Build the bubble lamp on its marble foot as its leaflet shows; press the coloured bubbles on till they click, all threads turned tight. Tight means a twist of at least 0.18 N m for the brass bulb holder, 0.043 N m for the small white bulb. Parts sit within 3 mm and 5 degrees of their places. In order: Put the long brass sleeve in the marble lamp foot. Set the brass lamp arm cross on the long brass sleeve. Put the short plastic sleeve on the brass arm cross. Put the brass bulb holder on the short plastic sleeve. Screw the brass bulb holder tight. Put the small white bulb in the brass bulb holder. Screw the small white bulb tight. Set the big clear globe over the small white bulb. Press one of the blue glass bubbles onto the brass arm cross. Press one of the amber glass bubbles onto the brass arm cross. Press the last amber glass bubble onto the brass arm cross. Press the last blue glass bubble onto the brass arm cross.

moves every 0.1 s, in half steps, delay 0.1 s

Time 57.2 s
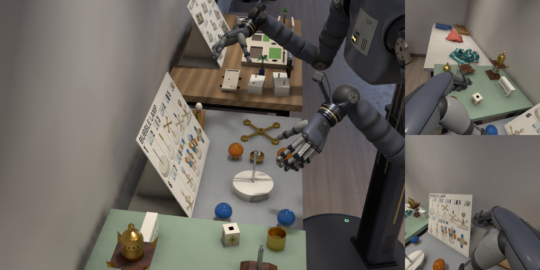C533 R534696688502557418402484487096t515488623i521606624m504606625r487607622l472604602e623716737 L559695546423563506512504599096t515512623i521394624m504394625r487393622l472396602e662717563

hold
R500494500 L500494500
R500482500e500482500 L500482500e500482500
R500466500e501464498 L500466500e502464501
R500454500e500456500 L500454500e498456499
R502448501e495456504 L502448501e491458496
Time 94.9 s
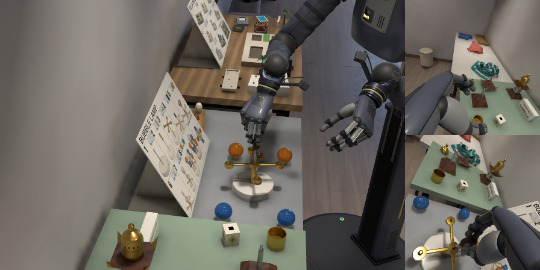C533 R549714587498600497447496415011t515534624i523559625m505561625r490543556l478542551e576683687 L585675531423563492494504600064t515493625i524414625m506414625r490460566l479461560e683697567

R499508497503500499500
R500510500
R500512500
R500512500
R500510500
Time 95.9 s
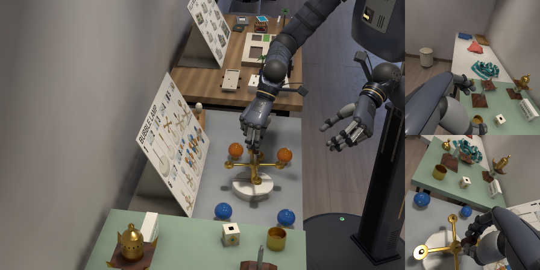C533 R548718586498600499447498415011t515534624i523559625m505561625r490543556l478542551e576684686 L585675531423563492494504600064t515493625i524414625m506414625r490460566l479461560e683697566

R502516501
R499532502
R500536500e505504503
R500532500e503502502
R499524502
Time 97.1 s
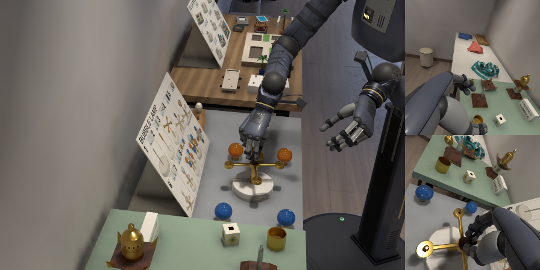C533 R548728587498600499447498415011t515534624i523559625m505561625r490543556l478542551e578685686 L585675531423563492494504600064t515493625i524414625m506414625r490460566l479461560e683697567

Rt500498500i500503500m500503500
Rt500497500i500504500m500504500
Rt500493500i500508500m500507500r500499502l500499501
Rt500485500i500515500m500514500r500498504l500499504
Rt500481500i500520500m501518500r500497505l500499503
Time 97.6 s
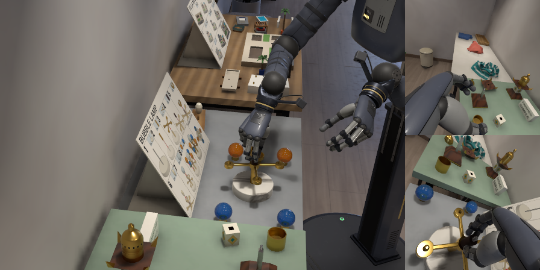C533 R548728587498600499447498415021t514529624i524564625m505566625r490543556l478541551e578685687 L585675531423563492494504600064t515493625i524414625m506414625r490460566l479461560e683697567

Rr500499506l501499505
Rr500500504
Rt501497500r500501503l500500503
Rr500500502l500500502
hold
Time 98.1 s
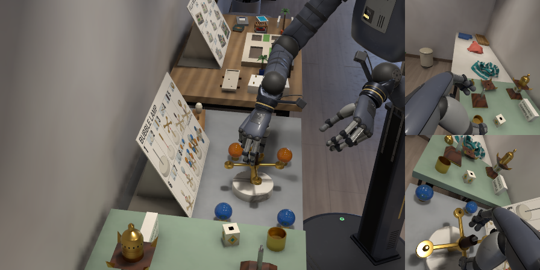C533 R548728587498600499447498415060t515509624i524584625m506584625r490541564l478540558e578685687 L585675531423563492494504600064t515493625i524414625m506414625r490460566l479461560e683697567

Rr500499501
Rr500499501l501500501
hold
R500490500
R502468501
R502454511499494502500
R504454527496484507500
R507464540495476508500
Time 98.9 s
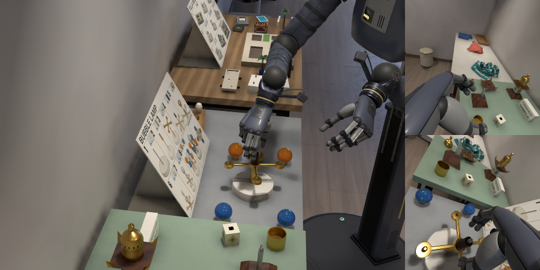C533 R549722587498600498448497414060t515509624i524584625m506584625r490540566l479540559e577684688 L585675531423563492494504600064t515493625i524414625m506414625r490460566l479461560e683697567

R509480549493470510500
R509492552493468510500
R511498553493468507500
R509502552496466507500
R508510553499466504500
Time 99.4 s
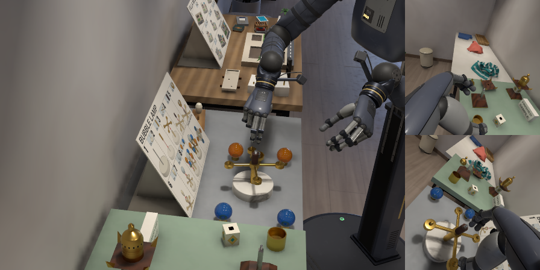C533 R551717600490599490474488404060t515509624i524584625m506584625r490540566l479540559e573682706 L585675532423563492494504600064t515493625i524414625m506414625r490460566l479461560e683697567

R507514552503466499500
R505518551505466496500
R505524551508468495500
R506528549510468495500
R508532546514468493500
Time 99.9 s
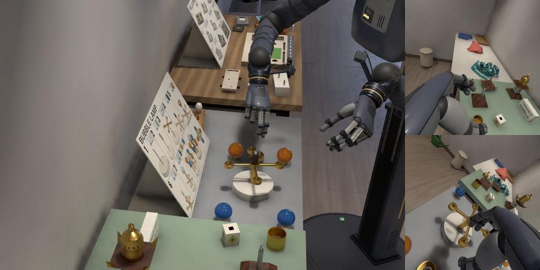C533 R553721614493599490506491401060t515509624i524584625m506584625r490540566l479540559e569675720 L585675532423563492494504600064t515493625i524414625m506414625r490460566l479461560e683697567

R507538545514470493500
R504552538512474493500
R504572524508484495500
R502574511504492498500
R499556504
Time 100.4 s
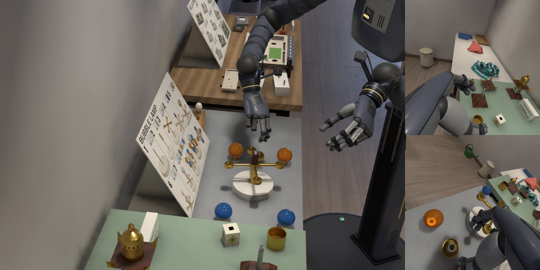C533 R555735625500600500530500405060t515509624i524584625m506584625r490540566l479540559e568674721 L585675532423563492494504600064t515493625i524414625m506414625r490460566l479461560e683697567

R500534500
R503516499
hold
hold
R499516502
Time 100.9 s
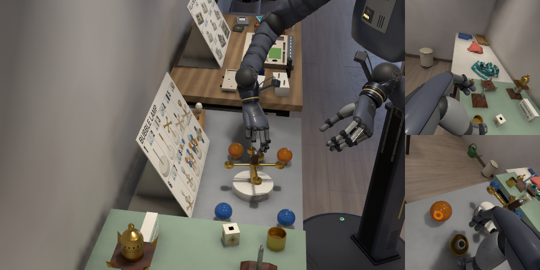C533 R555744626500600500531500405060t515509624i524584625m506584625r490540566l479540559e570677720 L585675531423563492494504600064t515493625i524414625m506414625r490460566l479461560e683697567

R500536500
R501544498498500499500
R500542500
R499534502
R500522500
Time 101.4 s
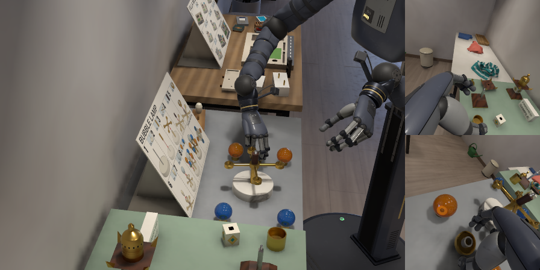C533 R555752626500600500531500405060t515509624i524584625m506584625r490540566l479540559e573680717 L585675531423563492494504600064t515493625i524414625m506414625r490460566l479461560e683697567

R502510501
hold
R500500500
hold
Rt500505500i500496500m500496500
Ri500495500m500495500
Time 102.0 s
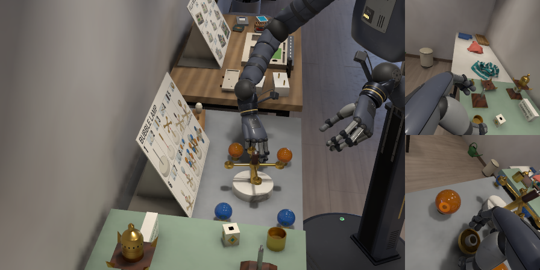C533 R555755626500600500531500405060t515509624i524584625m506584625r490540566l479540559e574681716 L585675531423563492494504600064t515493625i524414625m506414625r490460566l479461560e683697567

Rt500505500i500495500m500495500
Rt500504500i500495500m500495500
Rt500504500i500495500m500495500
Rt500504500i500495500m500495500
Rt500504500i500495500m500495500
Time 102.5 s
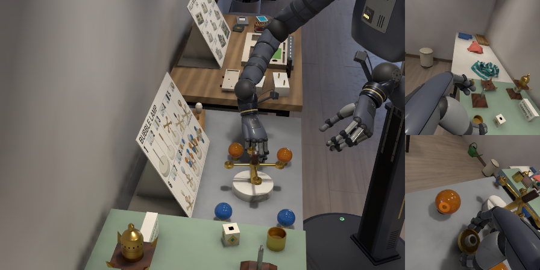C533 R555755626500600500531500405044t515516624i524575625m506575626r490540566l479540559e574681716 L585675531423563492494504600064t515493625i524414625m506414625r490460566l479461560e683697567

Ri500499500m500498499
Rt500513498i499496499m500495498r500501498l500500498
Rt501521496i499492498m500492497r500500497
Rt501521495i499490498m500490497r500500497l500500497
Rt502522495i499488498m500488497r500500497
Rr500500497l501501498
Rr500500497l501501498
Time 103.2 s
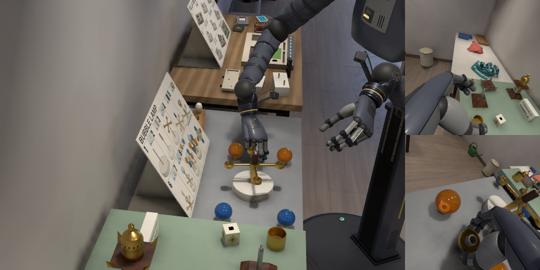C533 R555755626500600500531500405040t515519624i524574625m506574625r490540562l479540556e574681716 L585675531423563492494504600064t515493625i524414625m506414625r490460566l479461560e683697567

Ri499489498r500500497l500501498
R500496500
R500476500r500501497l500500498e488486511
R500448500
R501420498l500501498
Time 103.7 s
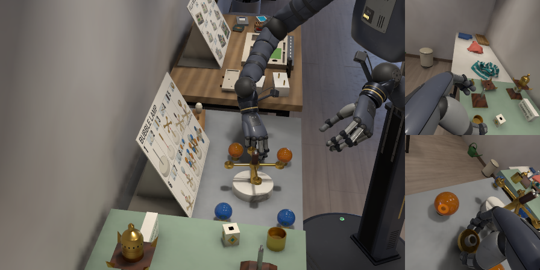C533 R555753626500600500531500405040t516519624i524574625m507574625r490540558l479541553e572679717 L585675531423563492494504600064t515493625i524414625m506414625r490460566l479461560e683697567

R501402496499502502500
R497400479495510504500r499501499
R496410459490518505500
R492422442486526507500
R491434434485532509500r500502500
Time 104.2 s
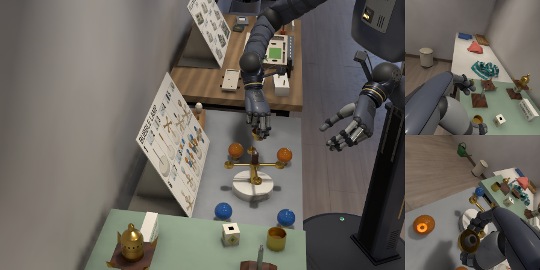C533 R554727619496600494522495402040t516519624i524574625m507574625r490542556l478542551e568673722 L585674532423563492494504600064t515493625i524414625m506414625r490460566l479461560e683697566

R489444426490534505500
R489450421494534501500
R487460422501536496500
R485472424505536492500
R487484429509532489500
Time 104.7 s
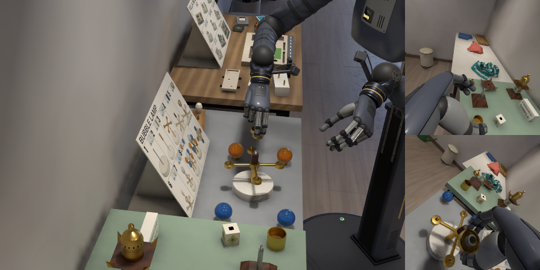C533 R550713599493599491489491401040t516519624i524574625m507574625r490543556l478542551e567676708 L585675531423563492494504600064t515493625i524414625m506414625r490460566l479461560e683697566

R488490437510528488500
R492506457508518491500
R495522478505510496500
R497518493
R500506500
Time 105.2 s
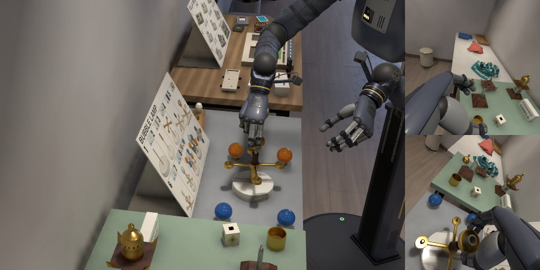C533 R548715587500600500470500405040t516519624i524574625m507574625r490543556l478542551e567676689 L585675531423563492494504600064t515493625i524414625m506414625r490460566l479461560e683697567

hold
hold
hold
R500504500
R500508500
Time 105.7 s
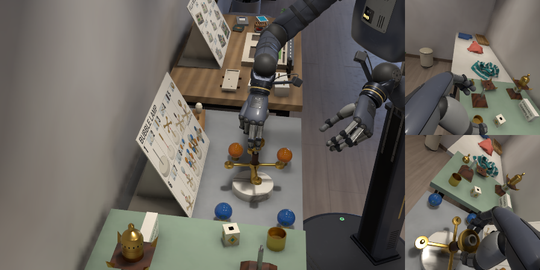C533 R548715587499600500470499404040t516519624i524574625m507574625r490543556l478542551e568676689 L585675531423563492494504600064t515493625i524414625m506414625r490460566l479461560e683697566

R500510500
R500510500
R500510500
R500510500
R500506500
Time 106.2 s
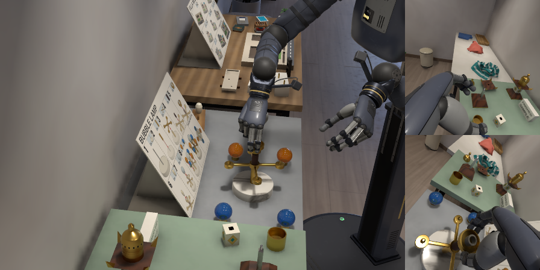C533 R548718587499600500470499404040t516519624i524574625m507574625r490543556l478542551e568677689 L585675531423563492494504600064t515493625i524414625m506414625r490460566l479461560e683697566

R500502500
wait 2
Rt501514497i499493499m500493498
Rt500503500i500498500m500498500
Rt500499500i500501500m500501500
Rt500498500i500502500m500502500
Rt500497500i500504500m500504500
Rt500496500i500505500m500506500r500499501l500500501
Rt500493500i500508500m500508500r500498503l501498503
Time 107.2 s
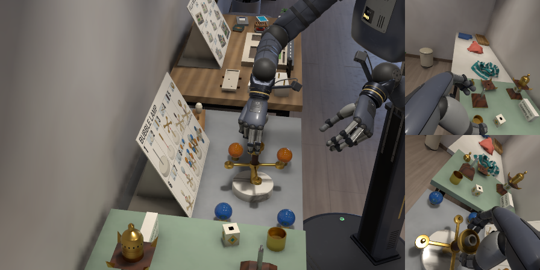C533 R548719586499600500470499404046t516515624i524577625m507577626r490543556l478542551e569677688 L585675531423563492494504600064t515493625i524414625m506414625r490460566l479461560e683697566

Rt499495500i499506500r500497504l500499503
Rr500498506l500498505
Rl500500503
R500500500r500500504l500500503
R494500498l501500502
